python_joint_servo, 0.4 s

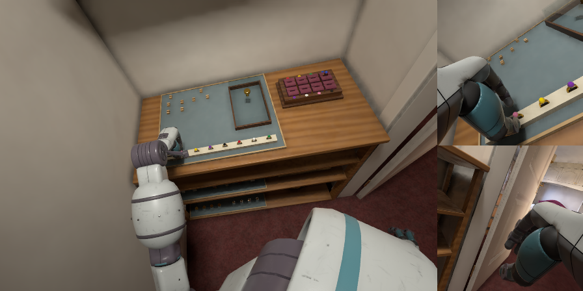R joints 1 28 -43 109 -72 -47 104, 428 -70 623, 56 13 -82, 83 -17 53, 30, tips 21 33 154, 30 83 155, 6 83 154. L joints -4 20 60 118 38 -73 -1, 314 742 866, 10 6 -99, -79 -60 -12, 11, tips 21 -35 153, 24 -80 154, 9 -54 93. Torso joints 494. Base. Camera 61 249 1604, 38 40 -83, 51 -84 -18
right.servo_j([0.015, 0.480, -0.756, 1.905, -1.252, -0.815, 1.808])
right.gripper.move(0.030)
right.move_thumb(0.021, 0.033, 0.154)
right.move_index(0.030, 0.083, 0.155)
right.move_middle(0.006, 0.083, 0.154)
left.servo_j([-0.078, 0.356, 1.053, 2.065, 0.661, -1.279, -0.019])
left.gripper.move(0.011)
left.move_thumb(0.021, -0.035, 0.153)
left.move_index(0.024, -0.080, 0.154)
left.move_middle(0.009, -0.054, 0.093)
torso.move(0.494)
base.move(0.000, 0.000, 0.000)

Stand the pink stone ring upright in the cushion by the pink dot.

left.servo_j([-0.075, 0.343, 1.037, 2.042, 0.650, -1.247, -0.033])
left.move_thumb(0.022, -0.036, 0.153)
left.move_index(0.023, -0.081, 0.155)
